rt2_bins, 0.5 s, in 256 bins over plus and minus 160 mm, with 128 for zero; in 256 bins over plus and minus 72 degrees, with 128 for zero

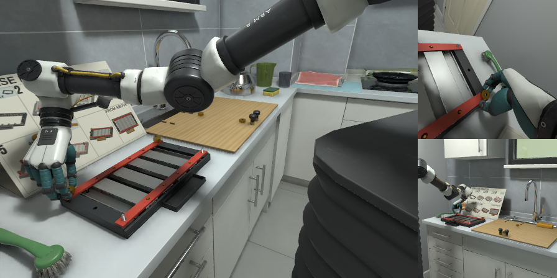R 483 -472 45, 0 0 -100, 32 95 0, 27, tips 15 26 125, 24 68 126, 6 68 125, -10 40 66, -22 39 60. Base. Camera 359 48 359, -36 -83 -43, -92 40 -2

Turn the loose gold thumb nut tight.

0 127 128 128 127 128 103 243 128 131 127 127 125 128 128 121 128 128 128 128 128 128 128 128 128 128
